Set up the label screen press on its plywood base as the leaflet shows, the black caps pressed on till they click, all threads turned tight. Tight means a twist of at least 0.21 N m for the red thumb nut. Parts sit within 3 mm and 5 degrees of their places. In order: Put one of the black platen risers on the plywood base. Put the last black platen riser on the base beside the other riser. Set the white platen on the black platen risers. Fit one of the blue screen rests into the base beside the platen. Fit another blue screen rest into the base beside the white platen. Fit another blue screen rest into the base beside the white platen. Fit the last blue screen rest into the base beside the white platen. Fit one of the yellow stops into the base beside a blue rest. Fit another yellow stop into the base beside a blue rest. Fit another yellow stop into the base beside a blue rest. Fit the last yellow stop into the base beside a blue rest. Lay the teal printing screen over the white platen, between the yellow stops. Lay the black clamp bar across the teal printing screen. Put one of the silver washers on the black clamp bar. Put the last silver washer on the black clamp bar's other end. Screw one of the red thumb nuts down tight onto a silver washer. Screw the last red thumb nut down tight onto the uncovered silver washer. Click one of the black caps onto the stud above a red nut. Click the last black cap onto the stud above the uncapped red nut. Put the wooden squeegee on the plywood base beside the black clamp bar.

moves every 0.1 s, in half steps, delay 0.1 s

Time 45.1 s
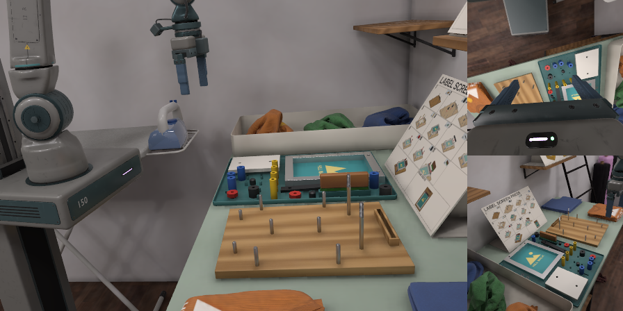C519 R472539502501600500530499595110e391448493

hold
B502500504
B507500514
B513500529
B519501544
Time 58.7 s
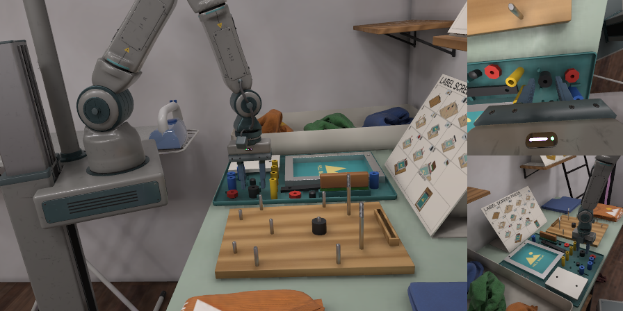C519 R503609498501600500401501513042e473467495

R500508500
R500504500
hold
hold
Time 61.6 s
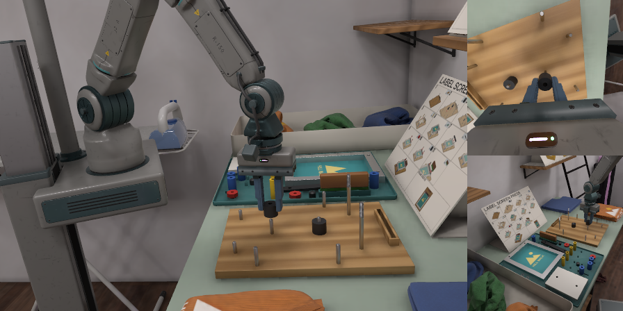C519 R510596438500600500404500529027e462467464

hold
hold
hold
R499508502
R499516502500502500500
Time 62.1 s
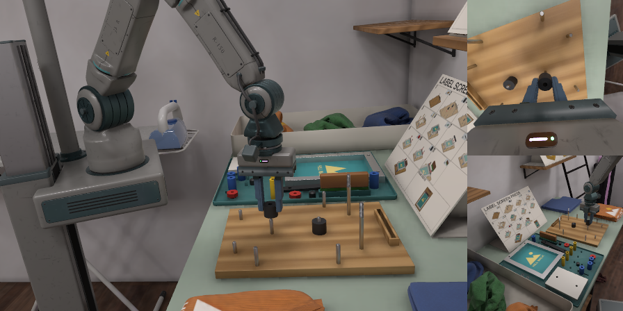C519 R510596438500600500404500529027e462468464

R500520500
R500520500
R500522500
R500528500
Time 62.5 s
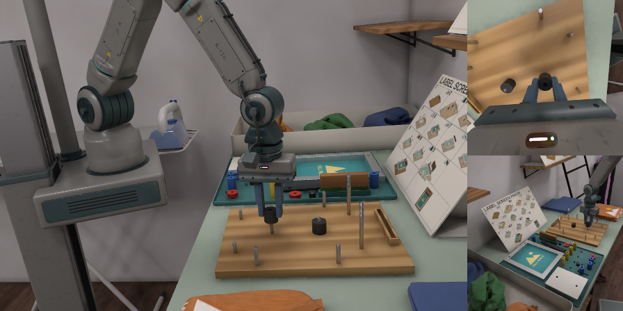C519 R510600438500600500405500530027e464469462

R500532500
R500536500
R500538500
R500538500
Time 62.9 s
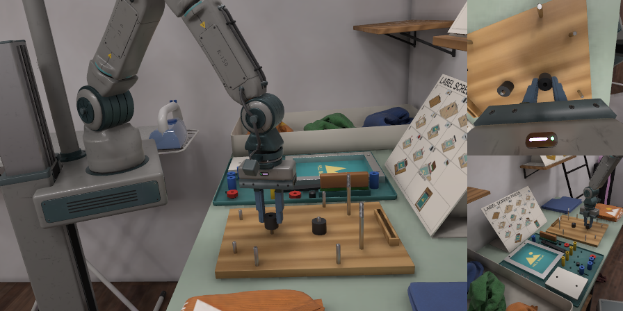C519 R510604438500600500405501530027e467472461

R500534500
R500530500
hold
hold
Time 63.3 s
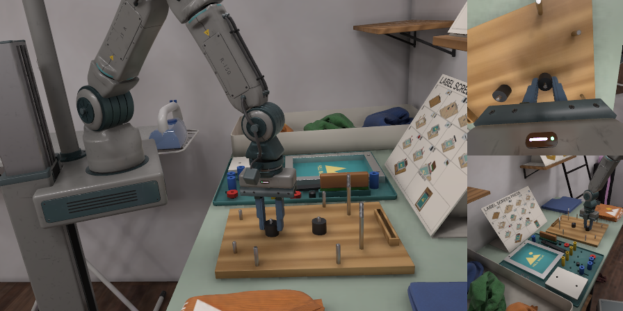C519 R510608438501600500405501530027e469474460

R500512500
R500502500500498500512
R500500500
R500498500500500500500
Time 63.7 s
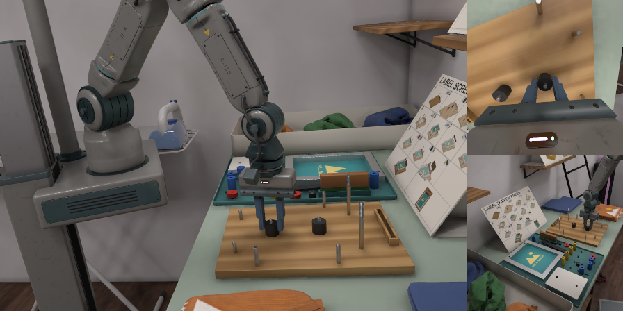C519 R510608438501600500405501530039e468474460

hold
R502496501500502500531
R499474513500506503500
R498454533502512504500
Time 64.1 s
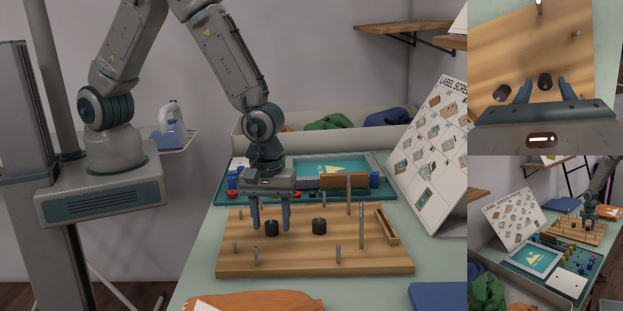C519 R510607438500600500405501531068e468474460

R496458571503526508500
R493476605507540514500
R494484625508548515500
R493484629509550514500
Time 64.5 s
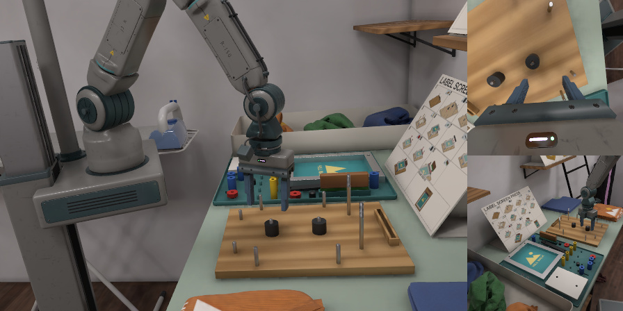C519 R509599453495600503412494548070e467468471

R493482629512550513500
R493484629515550513500
R497484631515550510500
R496484632515548510500
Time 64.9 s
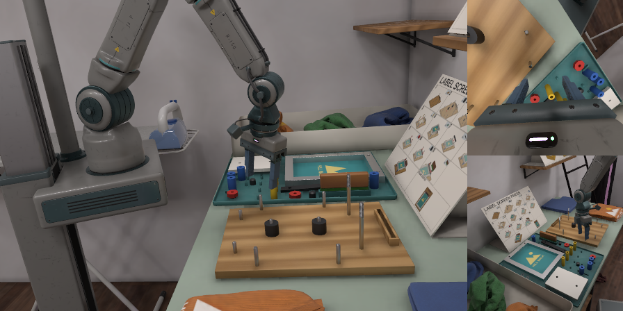C519 R508596481488598515438481576070e467464483

R496482632516548509500
R498482632517550505500
R500482630519550503500
R501484629519550503500
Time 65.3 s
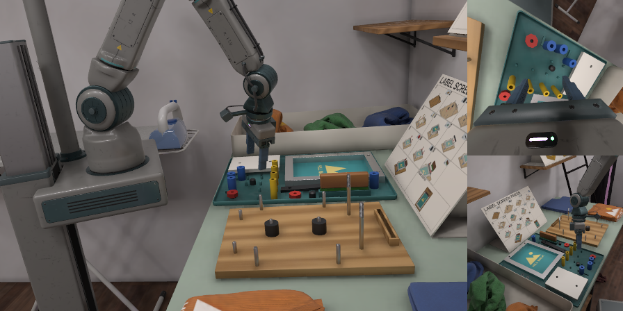C519 R507592510491595530471469590070e465462490

R502492625517548502500
R503502615517544499500
R502524579513530498500e528520498
R503540542508518499500
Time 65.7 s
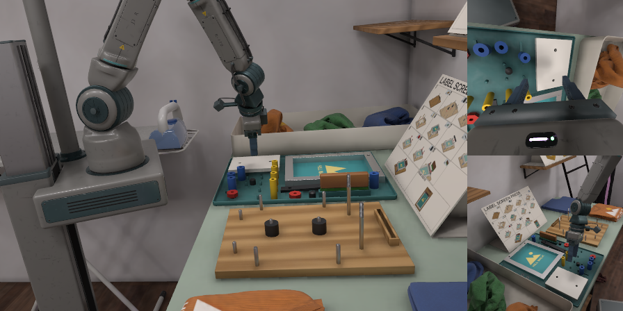C519 R507590538503590543504457590070e465461495

R504538520
R503526505
R500514500
R500508500
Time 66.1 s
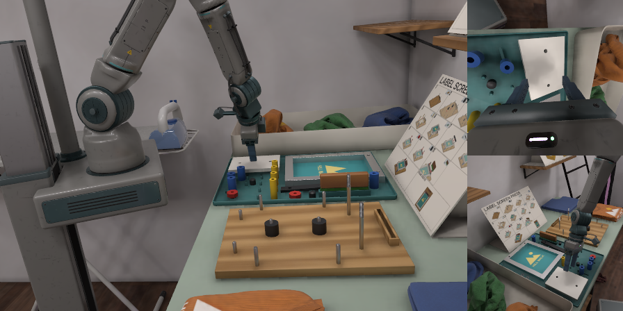C519 R507598544506589546512454588070e473467492

hold
hold
hold
R501520498
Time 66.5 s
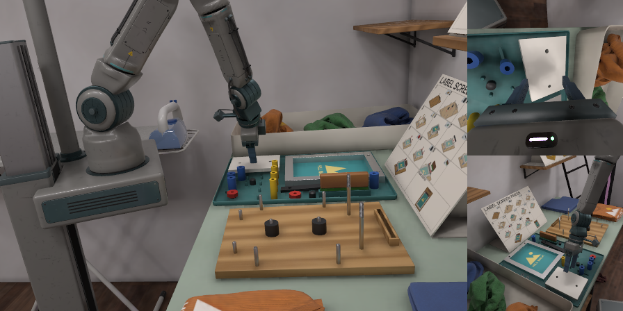C519 R507599544506589546511454588070e474468491

R501540498501500498500
R503542500
R501534498
R500524503
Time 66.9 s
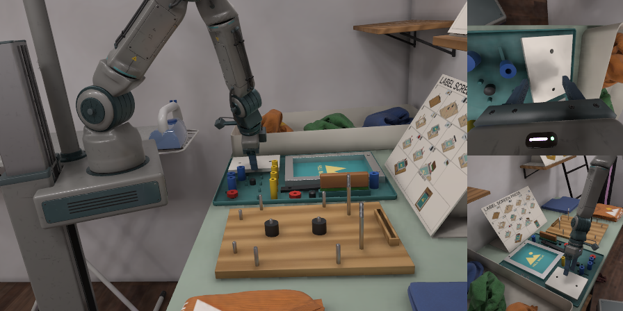C519 R507606543507588546511453588070e480474485

R500514506
R501506514
R503502521
R503500524
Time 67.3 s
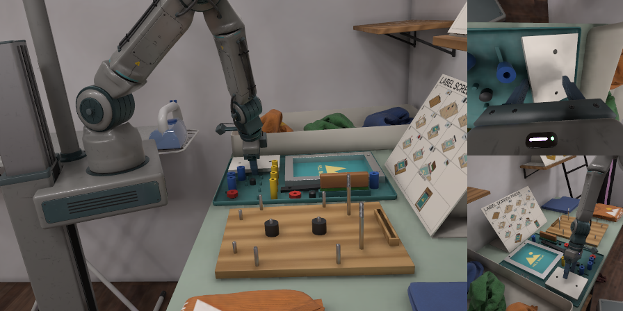C519 R507609545507588546511453588070e484479482

R503500524
R501500517506500500500
R502496507510500498500
R500494500515500498500
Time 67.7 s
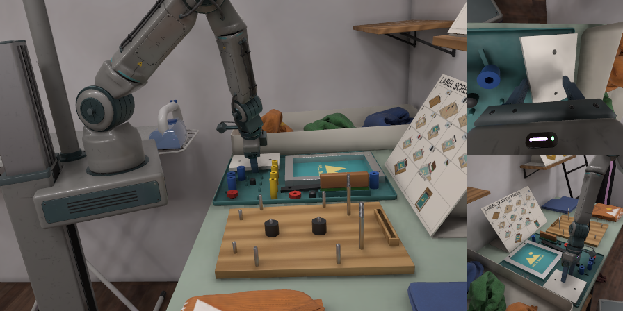C519 R508609550507588547511452587070e486481483

R500494500517500499500
R500492500517500499500
R500492500517500496500
R500494500517500496500
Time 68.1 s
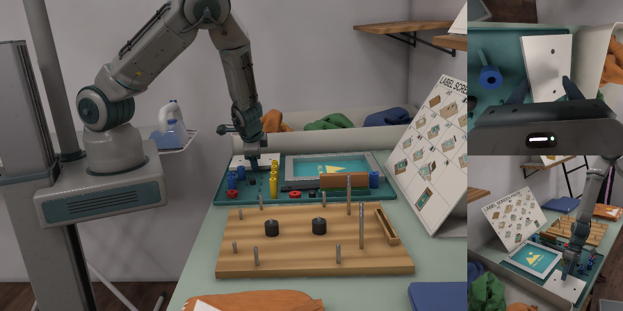C519 R508608550508582557511443581070e487489467

R501494498518500497500
R501494498517500499500
R500492500517500499500
R500492500517500496500
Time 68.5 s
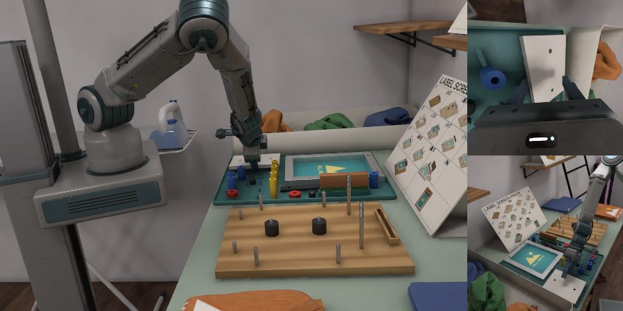C519 R508607549509574567509432573070e486500452

R498490499517500496500
R500486500517500499500
R500482500517500499500
R502476504513500498500
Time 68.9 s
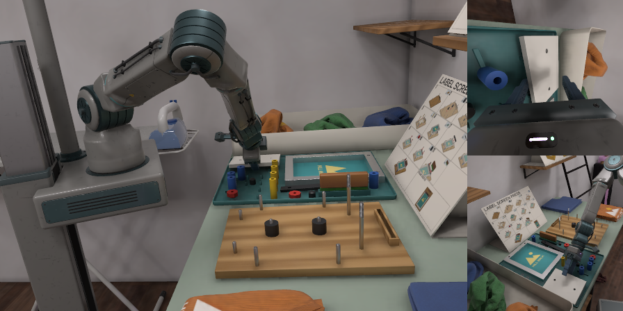C519 R508604549511565576508424564070e483509441

R501474508507500498500
R499476510503500500500
R501480508
hold
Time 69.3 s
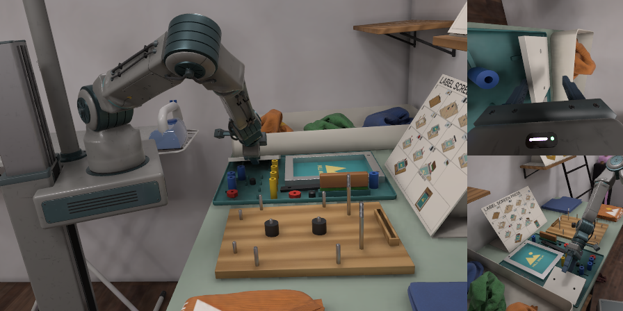C519 R508599551512560579507420559070e480509438

hold
R499500502
R499500502501500498460
R500500500500500500460
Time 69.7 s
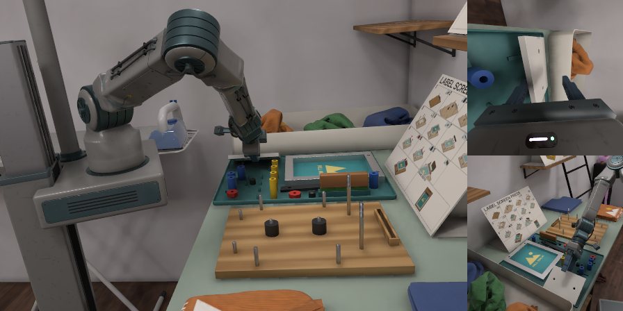C519 R508598551511560580508420559070e480508439

R500500500500500500460
R500500500500500500469
hold
hold
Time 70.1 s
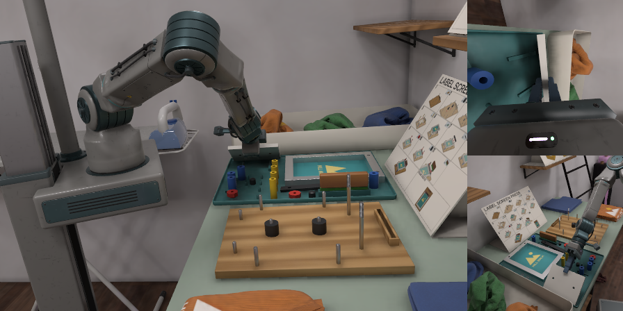C519 R508598551512559580507420559011e480508439

hold
R500498500
hold
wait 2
R501472498
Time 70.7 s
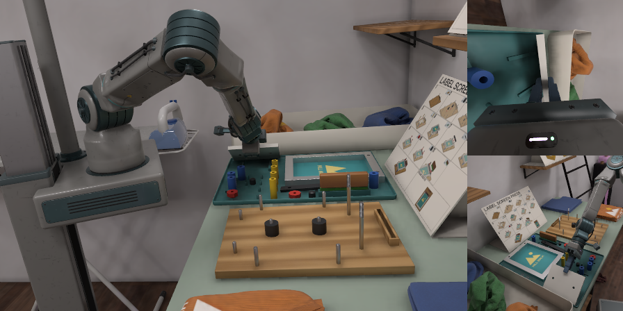C519 R508598551512559580507420559011e480508439

R501442493
R501424469503498500500e447384533
R505424437506498500500e427384529
R511450406508500499500e427422505
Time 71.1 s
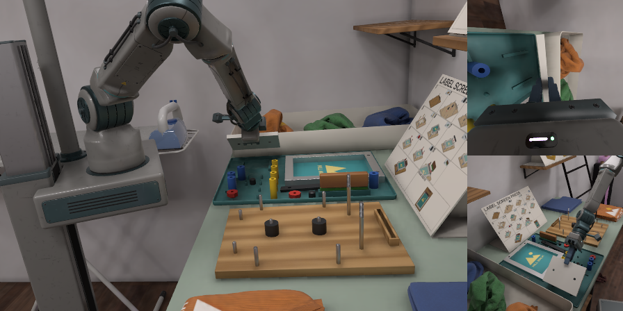C519 R509585546511558580507419558011e474493443

R513482386510500498500e442470478
R515500377513500498500e455498466
R515506377511498499500e464510463
R514508379510498498500e471518461
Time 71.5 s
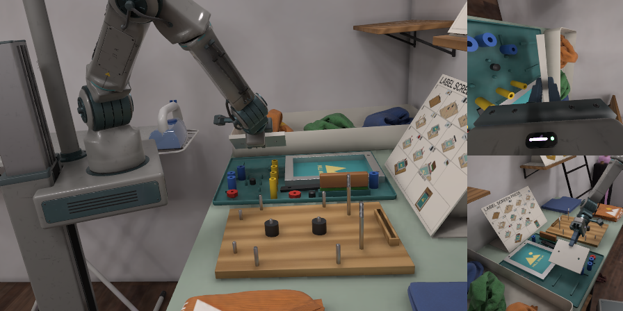C519 R511581522512552585506414551011e460482441

R515510377510500498500
R513510376511500499500
R515508377511500499500
R515508377510500498500
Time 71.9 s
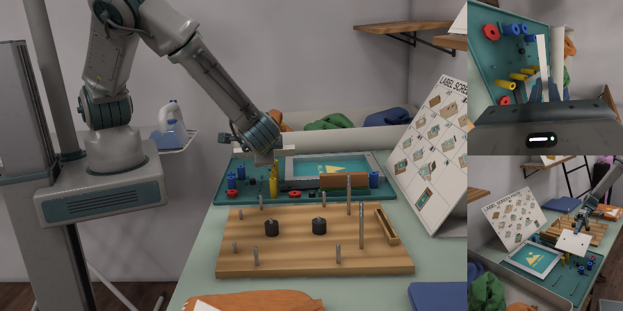C519 R514583494511545589505411545011e455486433

R515510377510500498500
R514510379511500499500
R515508380511500499500
R515508380510500498500
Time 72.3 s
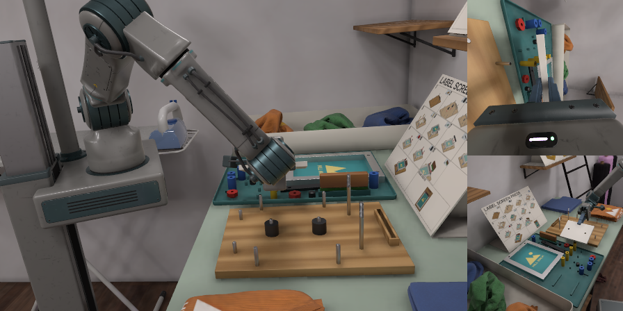C519 R517585467511538592504407538011e452496425

R515508380511500496500
R517508381513500498500
R516510388511500499500
R513516407508500499500
